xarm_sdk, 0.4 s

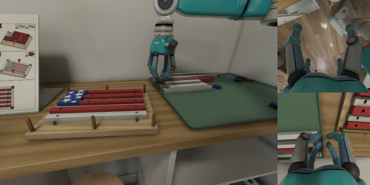R 443 -382 76, 0 0 -100, 97 25 0, 24, tips 0 -19 123, 18 0 122, 0 18 122, -17 0 122. L 332 248 203, 0 0 -100, 0 -100 0, 126, tips 0 73 123, 73 0 123, 0 -73 123, -73 0 123. Base. Head -38 24. Camera 150 -57 203, 72 -56 -41, -62 -79 0
right.set_servo_cartesian([442.6, -381.8, 75.8, 179.8, 0.1, 104.7])
right.set_gripper_position(159)
right.move_thumb(0.0, -19.2, 122.6)
right.move_index(17.6, 0.0, 122.3)
right.move_middle(0.0, 17.9, 122.2)
right.move_ring(-17.5, 0.0, 122.3)
left.set_servo_cartesian([332.3, 248.5, 202.7, 180.0, 0.1, 0.0])
left.set_gripper_position(850)
left.move_thumb(0.0, 72.7, 123.1)
left.move_index(72.8, 0.0, 123.1)
left.move_middle(0.0, -72.8, 123.1)
left.move_ring(-72.8, 0.0, 123.1)
base.move(0.0, 0.0, 0.0)
head.move(-38.0, 24.1)

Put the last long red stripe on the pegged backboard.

right.set_servo_cartesian([443.3, -482.6, 79.1, 179.5, 0.2, 107.2])
right.set_gripper_position(180)
right.move_thumb(0.0, -20.4, 122.4)
right.move_index(19.2, 0.0, 122.4)
right.move_middle(0.0, 19.2, 122.3)
right.move_ring(-19.0, 0.0, 122.4)
left.set_servo_cartesian([332.5, 248.5, 202.6, 180.0, 0.1, 0.0])
base.move(0.0, -0.1, 0.0)
